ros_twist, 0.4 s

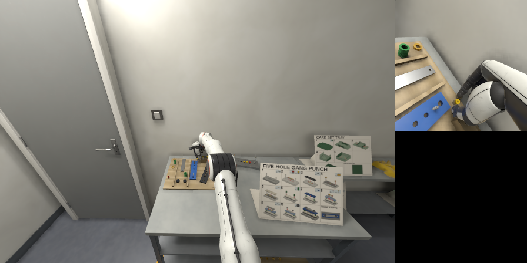R 896 -117 36, 0 -7 -100, 99 11 0, 8, tips 21 45 177, 23 87 178, 7 62 106, -14 57 94, -30 56 85. Base. Camera 31 131 756, 85 -24 -46, -27 -96 0

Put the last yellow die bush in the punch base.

twist: {linear: {x: 0.000, y: 0.000, z: -0.007}, angular: {x: 0.00, y: 0.00, z: 0.00}}
gripper: {position: 0.009}
thumb: {thumb_x: 0.000, thumb_y: 0.000, thumb_z: 0.000}
index: {index_x: 0.005, index_y: 0.001, index_z: 0.000}
middle: {middle_x: -0.003, middle_y: 0.001, middle_z: 0.001}
ring: {ring_x: 0.000, ring_y: 0.000, ring_z: 0.000}
little: {little_x: 0.000, little_y: 0.000, little_z: 0.000}
cmd_vel: {linear: {x: 0.000, y: 0.000}, angular: {z: 0.000}}
